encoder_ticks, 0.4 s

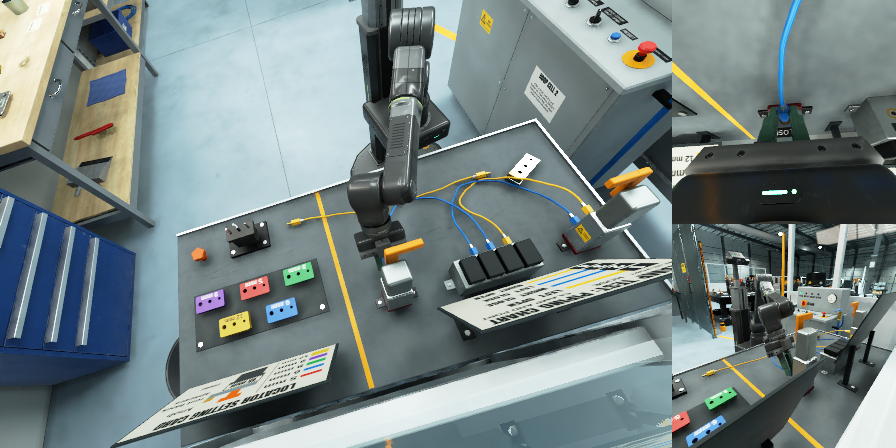R joints 34 45 51 16 55 -30, 660 -414 43, 53 -9 -84, 16 99 0, 17. Torso joints 296. Base. Camera 875 -513 789, -47 4 -88, 40 90 -17
2429,2557,2632,2228,2671,1705,17,296,0,0,2048

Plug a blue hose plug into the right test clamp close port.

2423,2581,2596,2230,2668,1711,0,296,0,0,2048
